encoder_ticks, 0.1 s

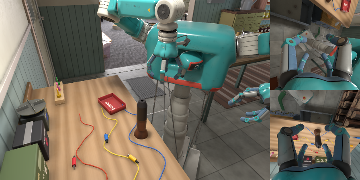R joints 118 34 -82 83 119 -91 64, 428 -19 227, 0 1 -100, 99 16 0, 74, tips 0 -46 123, 42 0 123, 0 42 123, -42 0 123. L joints 109 82 -106 101 -31 66 -48, 431 250 164, -11 -61 -78, 36 -76 54, 69, tips 0 46 124, 37 0 122, 0 -37 122, -37 0 122. Torso joints 421. Base. Camera 991 122 521, -77 -35 -53, -42 91 1
3393,2433,1120,2988,3407,1012,2775,74,0,-46,123,42,0,123,0,42,123,-42,0,123,3285,2976,847,3199,1701,2799,1496,69,0,46,124,37,0,122,0,-37,122,-37,0,122,421,0,0,2048

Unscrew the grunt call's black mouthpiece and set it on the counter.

3401,2434,1077,2945,3418,1024,2957,57,0,-39,122,26,0,120,0,26,120,-26,0,120,3206,2927,873,3191,1802,2695,1476,86,0,49,124,49,0,123,0,-49,123,-49,0,123,421,0,0,2048
